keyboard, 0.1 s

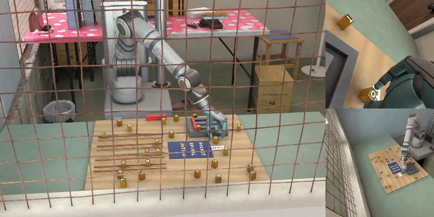R 179 703 1168, -6 99 -16, 94 0 -35, 13, tips 13 22 104, 13 57 105, 5 37 62. Base. Camera 743, 0 45 89, 100 1 0

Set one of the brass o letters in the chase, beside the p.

> f1 x4
